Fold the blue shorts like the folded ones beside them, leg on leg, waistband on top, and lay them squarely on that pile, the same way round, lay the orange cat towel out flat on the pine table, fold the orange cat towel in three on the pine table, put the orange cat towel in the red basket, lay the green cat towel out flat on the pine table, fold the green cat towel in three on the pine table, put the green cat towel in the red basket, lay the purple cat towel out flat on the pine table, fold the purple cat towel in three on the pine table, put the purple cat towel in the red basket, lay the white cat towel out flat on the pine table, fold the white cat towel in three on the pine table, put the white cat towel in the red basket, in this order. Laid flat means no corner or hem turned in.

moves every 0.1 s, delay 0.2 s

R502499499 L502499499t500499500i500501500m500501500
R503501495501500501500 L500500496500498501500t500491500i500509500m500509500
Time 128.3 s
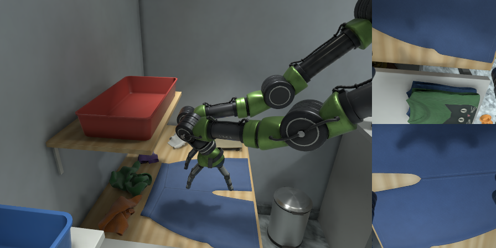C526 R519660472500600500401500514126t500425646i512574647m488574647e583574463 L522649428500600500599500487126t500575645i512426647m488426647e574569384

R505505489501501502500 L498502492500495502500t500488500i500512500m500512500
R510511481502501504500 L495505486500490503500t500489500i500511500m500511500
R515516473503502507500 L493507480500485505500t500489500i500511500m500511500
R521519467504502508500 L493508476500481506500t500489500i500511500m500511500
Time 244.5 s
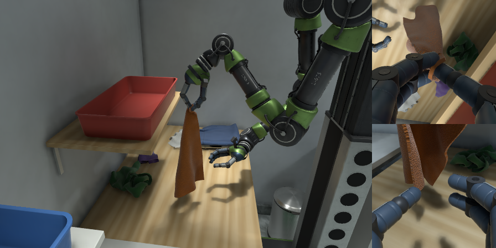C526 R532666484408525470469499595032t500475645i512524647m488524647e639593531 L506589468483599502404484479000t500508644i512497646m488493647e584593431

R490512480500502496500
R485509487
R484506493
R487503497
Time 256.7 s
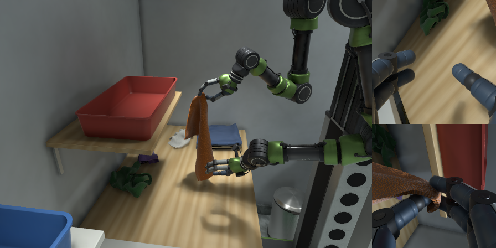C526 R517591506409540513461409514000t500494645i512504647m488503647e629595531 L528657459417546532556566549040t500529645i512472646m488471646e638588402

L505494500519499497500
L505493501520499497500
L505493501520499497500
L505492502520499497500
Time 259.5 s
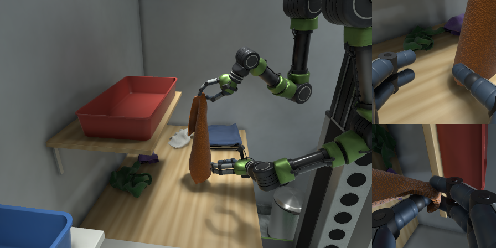C526 R517591506409540513461409514000t500494645i512504647m488503647e629595531 L532650461419528552558517580040t500529645i512472646m488471646e641588416

hold
hold
hold
R500500500502499500500
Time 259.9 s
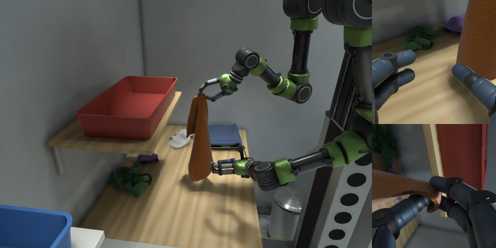C526 R517591506409540513461409514000t500494645i512504647m488503647e629595531 L532650461419528552558517580040t500529645i512472646m488471646e641588416

R499500499505497500500 L501499500501500500500
R498499499508495500500 L501499501
R498499498511493500500 L501498501501501500500
R498499498512492499500 L501498502501501500500
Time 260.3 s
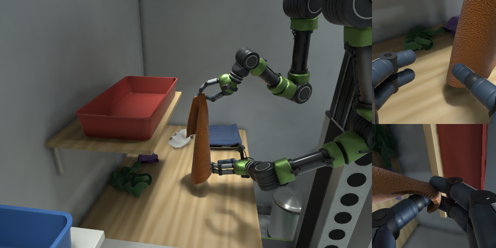C526 R517591506409540512461409512000t500494645i512504647m488503647e629595531 L532650461419528552558517580040t500529645i512472646m488471646e641588416

R498499498513492499500
R497499498514492499500 L501498502501501500500
R497499498514492499500
R497499498514492498500 L502498502501501501500
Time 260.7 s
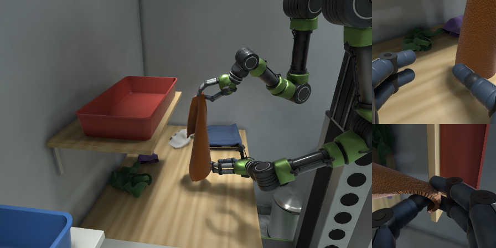C526 R516591505409539510460408496000t500494645i512504647m488503647e628595531 L532649461420527553558516580040t500529645i512472646m488471646e641588416

R498499498513492498500
R498499498513492498500 L502498502502501501500
R497499499513492498500
R497499499514492497500 L501498502
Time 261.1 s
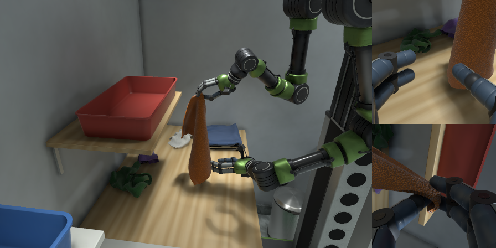C526 R515590505408539507460411477000t500495645i512504647m488503647e626596530 L533649462420526554559515579040t500529645i512472646m488471646e641588415

R497499498514493497500 L501498502501500500500
R497498498513493497500 L501498502501501500500
R497498498513493497500
R497498498513493496500 L501498501501501500500
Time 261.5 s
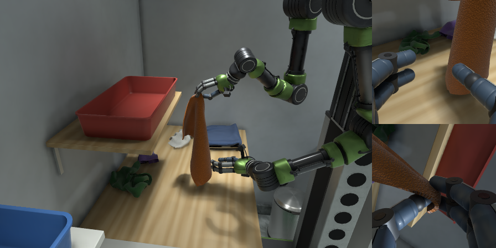C526 R514590504409541505461417460000t500495645i512504647m488503647e623596529 L533648462420525555559514579040t500529645i512472646m488471646e641588415

R497499498514493496500 L501498501
R497499498514493495500 L501498502502501501500
R497499498513493495500 L502498502
R497499497513494495500
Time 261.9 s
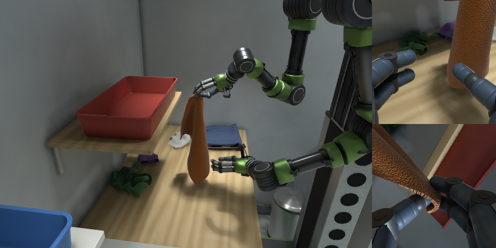C526 R512590503410544504461427444000t500495645i512503647m488503647e620596528 L533648463421524556560513579040t500529645i512472646m488471646e641588415

R497498498513494495500 L502498502501500500500
R497498498513494494500 L502498502501501500500
R498498498513494494500 L501498502
R498499498513494494500 L501498501501501500500
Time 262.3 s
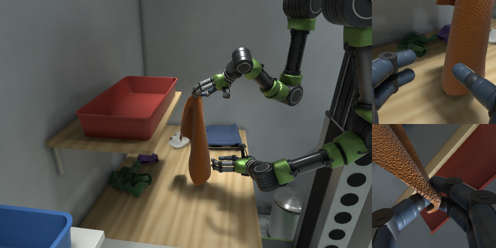C526 R511590503413549504462439431000t500495645i512503647m488503647e617596526 L533647463421523557561513578040t500529645i512472646m488471646e640588415

R499499499513494494500 L501498502
R500499500513493493500 L502498502502500500500
R500498500512493493500
R500498500511492492500 L502498502502501501500
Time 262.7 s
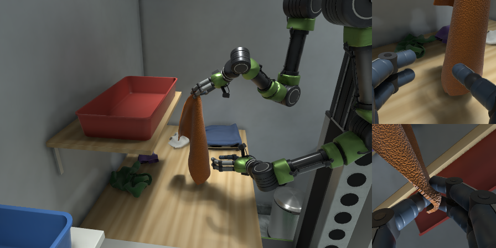C526 R510590502416555506464455418000t500495645i512503647m488503647e613596523 L533647464422522558561512578040t500529645i512472646m488471646e640588415

R501499500510491492500
R501499501509490492500 L501498502
R501499500508490492500 L501498502501501500500
R500498501507489492500
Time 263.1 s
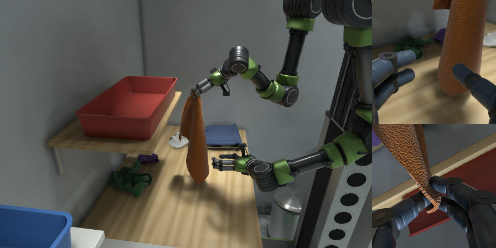C526 R510590502421560506468468411000t500495645i512503647m488503647e611596522 L534646465422521559562510578040t500529645i512472646m488471646e640588415

R500498501507488492500 L502498502501501501500
R500499501506488492500 L502498502501501501500
R501499501505488492500 L502498502
R501499501504487492500 L501498502501500500500
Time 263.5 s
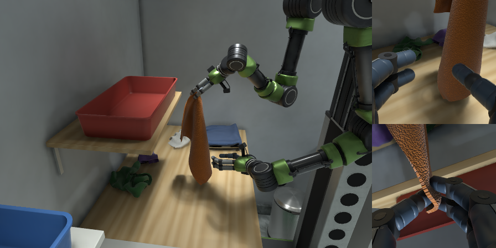C526 R510590502427568501480480404000t500495645i512503647m488503647e609596521 L534646465423520560563510577040t500529645i512472646m488471646e640588415

R501499500504487492500 L501498502502500500500
R500499500504487493500 L502498502
R500499500505487493500 L502498501501501500500
R500499501505487493500 L502498501501501500500
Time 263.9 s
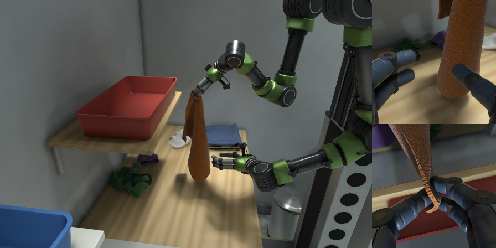C526 R510590502434575494492486401000t500495645i512503646m488503647e607595521 L534645466423518561563509577040t500529645i512472646m488471646e640589414

R501498501505487493500 L501498501501501501500
R501499501505487493500 L501498502501501501500
R501499500505487493500 L502498502501501501500
R500499500505487493500 L502498502
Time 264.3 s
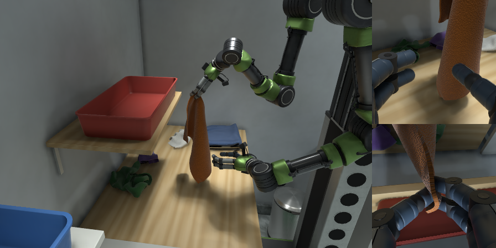C526 R510590502441580490505491401000t500495645i512503646m488503647e606595520 L534645466423518562564508577040t500529645i512472646m488471646e639589415

R500498500506486494500 L502498502501501500500
R500499500506486494500 L502498502
R501499501506487494500 L502498502502501500500
R501499501506487494500
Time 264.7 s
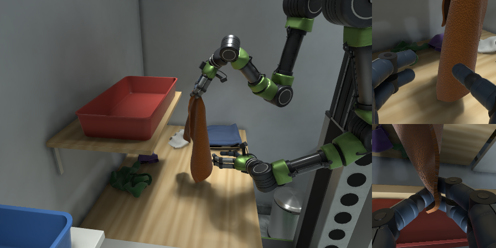C526 R510589502450585486520496402000t500495645i512503646m488503647e603595520 L535644467424517563564508576040t500529645i512472646m488471646e639589414

R501499500506487495500 L501498502
R500499500506486495500 L501498502501500501500
R500499500506486495500 L502498502501501501500
R500499500506487495500 L502498501
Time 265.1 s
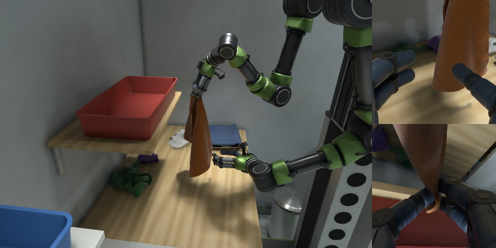C526 R510589502458590485535501406000t500495645i512503646m488502647e601594519 L535644468424516564565506576040t500529645i512472646m488471646e639589414

R501499500507487495500 L502498501501501500500
R501499500507487495500 L502498502
R501499500507487495500 L502498502502501500500
R501499500507486496500 L502498502
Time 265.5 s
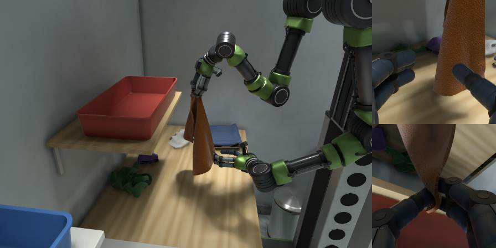C526 R510590502466593486550505413000t500495645i512502646m488502647e599594519 L535643468425514564566506575040t500529645i512472646m488471646e639589414

R501499500507486496500
R501499500507486496500 L501498502501500501500
R501499500508487496500 L501498502
R501499499508487497500 L502498502501501501500
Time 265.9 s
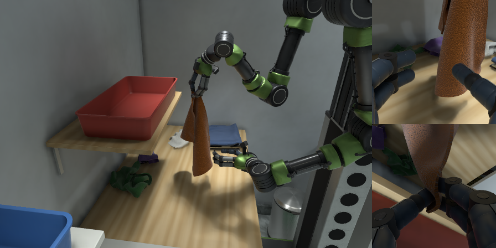C526 R510590502473596489563509423000t500495645i512502646m488502647e597594518 L535642469425513565566505575040t500529645i512472646m488471646e638589414

R501499499508487497500 L502498501501501500500
R501499499508487497500 L502498501501501500500
R501499500508487497500 L502498502
R501499500507488497500 L501498502501501501500
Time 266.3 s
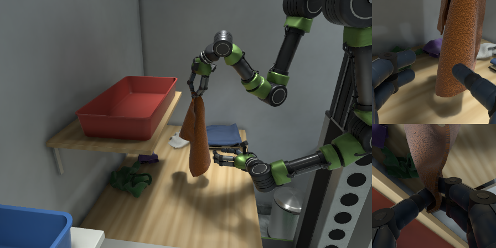C526 R510590502478597494575513435000t500495645i512502646m488502647e596593518 L536642469426512566567504574040t500529645i512472646m488471646e638589414

R501499500506489498500 L502498502
R501499500505491498500
R501499500504493499500 L502498501501500500500
hold
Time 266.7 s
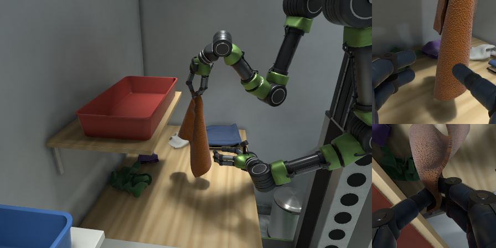C526 R510589502482598500584515447000t500495645i512502646m488502647e595593517 L536641470426511567567504574040t500529645i512472646m488471646e638589413

L501499500
hold
hold
hold
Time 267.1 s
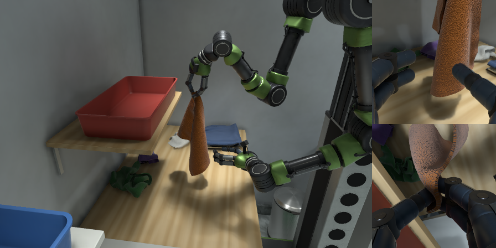C526 R509589502483599502587516453000t500496645i512502646m488502647e595593517 L536641470426511567567503574040t500529645i512472646m488471646e638589413

hold
R502499501
hold
hold
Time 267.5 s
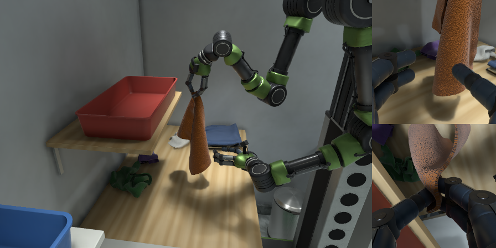C526 R509589502483599502587516453000t500496645i512502646m488502647e595593517 L536641470426511567567503574040t500529645i512472646m488471646e638589413

hold
hold
hold
hold
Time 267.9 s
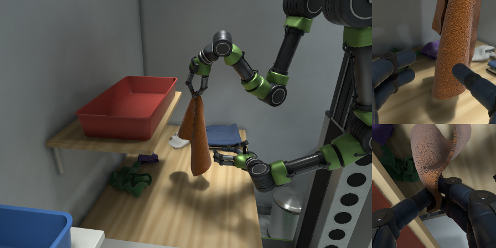C526 R510589502483599502587516453000t500496645i512502646m488502647e595593517 L536641470426511567567503574040t500529645i512472646m488471646e638589413

hold
hold
hold
hold
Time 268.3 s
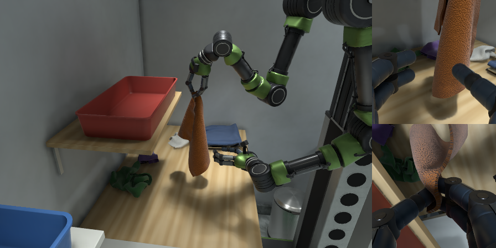C526 R510589502483599502587516453000t500496645i512502646m488502647e595593517 L536641470426511567567503574040t500529645i512472646m488471646e638589413

hold
hold
hold
hold
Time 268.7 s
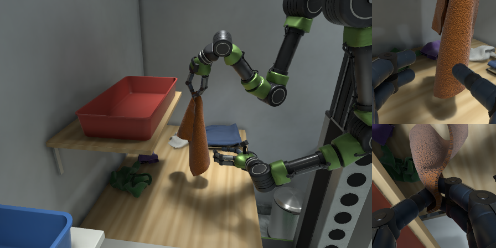C526 R510589502483599502587516453000t500496645i512502646m488502647e595593517 L536641470426511567567503574040t500529645i512472646m488471646e638589413

hold
hold
hold
hold
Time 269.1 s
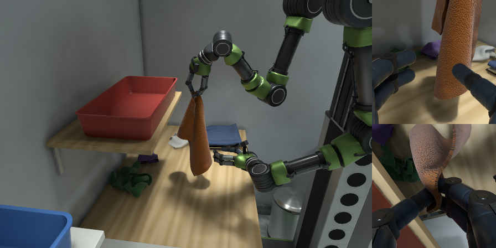C526 R510589502483599502587516453000t500496645i512502646m488502647e595593517 L536641470426511567567503574040t500529645i512472646m488471646e638589413

hold
hold
hold
hold
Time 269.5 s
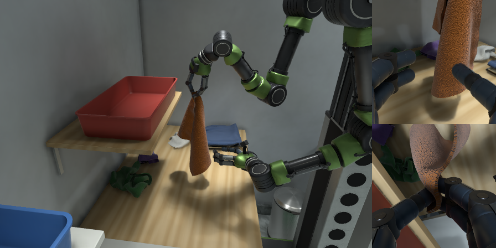C526 R510589502483599502587516453000t500496645i512502646m488502647e595593517 L536641470426511567567503574040t500529645i512472646m488471646e638589413

hold
hold
L495499502500503500500t500498500i500501500m500501500
L488499503500506500500t500496500i500504500m500504500
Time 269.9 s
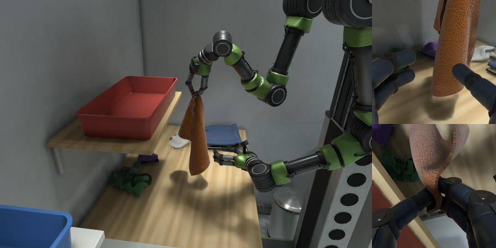C526 R510589502483599502587516453000t500496645i512502646m488502647e595593517 L536641470426511567567503574040t500529645i512472646m488471646e638589413

L478498505500511499500t500496500
L472498506500514499500t500496501i500504501m500504501
L467497509499516499500t500496501i500504501m500504501
L466497510499517498500t500497500m500504500
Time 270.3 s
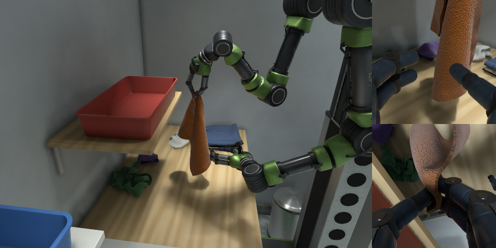C526 R510589502483599502587516453000t500496645i512502646m488502647e595593517 L531641471432511573573503568034t500525645i512475646m488475646e633591415

L467497513499517498500t500492497i500506498m500506498
R502499500 L468497515499517498500t500499500i500501500m500502500
L470497519499517498500
L472496521499516499500t500503501
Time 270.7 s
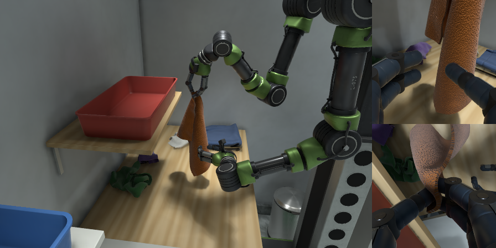C526 R509589502483599502587516453000t500496645i512502646m488502647e595593517 L520640475448512584585502553023t500520644i512480646m488480646e614595416

L475497525499514499500
L479498527499512499500
L484500528500508499500
L490501526
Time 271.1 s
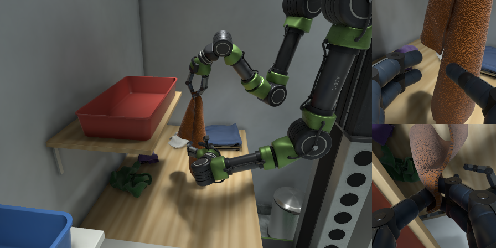C526 R510589502483599502587516453000t500496645i512502646m488502647e596593517 L510640483464513592593501536026t500522645i512479647m488479647e594596417

L495502521500502500500
L497501516
L499501509
hold
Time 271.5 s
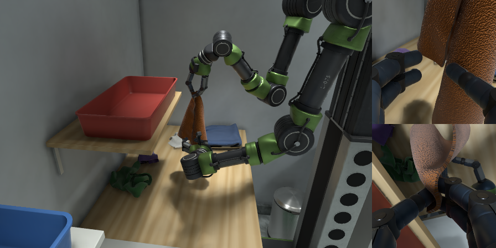C526 R510589502483599502587516453000t500496645i512502646m488502646e596593517 L506640492470513594595500531026t500522645i512479647m488479647e583594420

L501500501
hold
hold
hold
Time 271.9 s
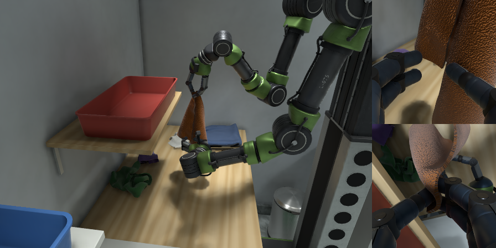C526 R510589502483599502587516453000t500496645i512502646m488502646e596593517 L506640493470514594595500531026t500522645i512479647m488479647e582594420

hold
hold
hold
hold
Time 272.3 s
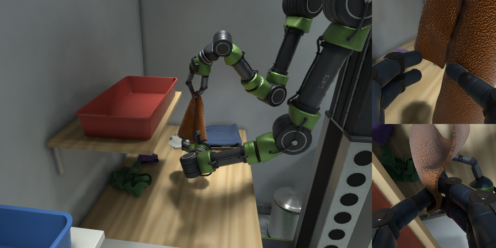C526 R510589502483599502587516453000t500496645i512502646m488502646e596593517 L506640493470514594595500531026t500522645i512479647m488479647e582594420

hold
hold
hold
hold
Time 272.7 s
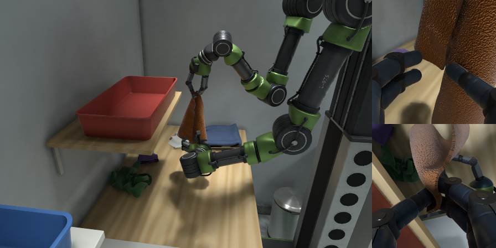C526 R510589502483599502587516453000t500496645i512502646m488502646e596593517 L506640493470514594595500531026t500522645i512479647m488479647e582594420

hold
hold
hold
hold
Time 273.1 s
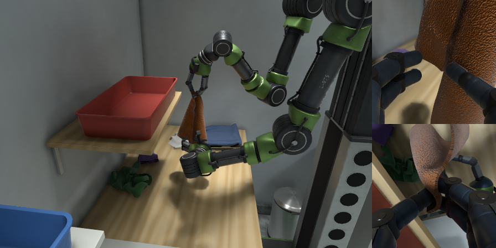C526 R510589502483599502587516453000t500496645i512502646m488502646e596593517 L506640493470514594595500531026t500522645i512479647m488479647e582594420

hold
hold
hold
hold
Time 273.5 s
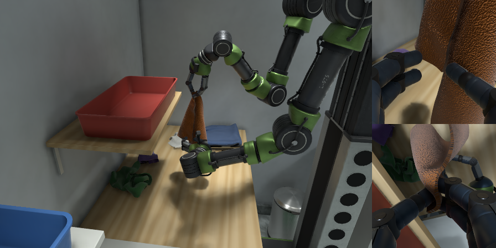C526 R510589502483599502587516453000t500496645i512502646m488502646e596593517 L506640493470514594595500531026t500522645i512479647m488479647e582594420

L501500502
L501500504
L501500507
L502500509
L501500510
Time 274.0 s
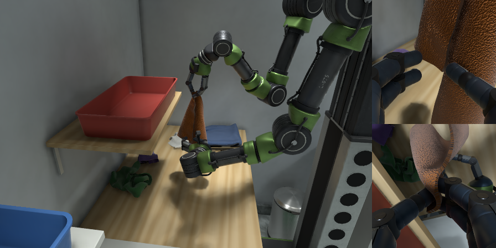C526 R510589502483599502587516453000t500496645i512502646m488502646e596593517 L506641494470514594595500531026t500522645i512479647m488479647e582594421

L501501511
L500501511
L500501511
L499500511
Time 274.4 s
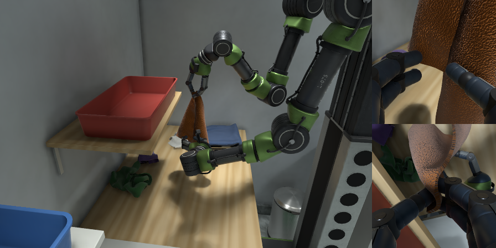C526 R510589502483599502587516453000t500496645i512502646m488502646e596593517 L506641497470514594595500531026t500522645i512479647m488479647e581593421

L498500511
L498500510
L498501510
L498501509
